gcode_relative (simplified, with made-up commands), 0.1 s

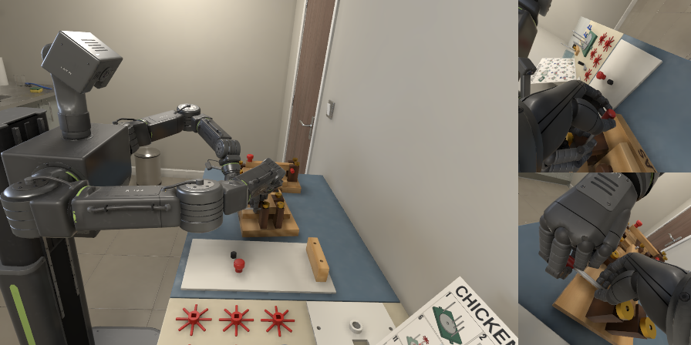R 526 140 953, -1 0 -100, -11 99 0, 8, tips 12 29 105, 20 49 105, 5 49 107, -9 35 48, -18 34 44. L 456 131 955, 24 1 -97, -6 100 0, 12, tips 13 -26 105, 20 -51 105, 4 -50 105, -9 -36 47, -18 -35 43. Base. Camera 443 -716 1469, 9 91 -41, 99 -6 10

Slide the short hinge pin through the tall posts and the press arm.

T1 G91 G1 X2.8 Y-5.6 Z9.3 A0.0 B0.0 C0.0 S14.3
T1 M100 (thumb) 0.0 -2.6 -0.6
T1 M100 (index) 0.3 2.6 -0.1
T1 M100 (middle) 0.0 2.6 -0.3
T1 M100 (ring) 0.1 -0.6 1.1
T2 G91 G1 X0.0 Y0.0 Z0.0 A0.0 B0.0 C0.0 S0.0
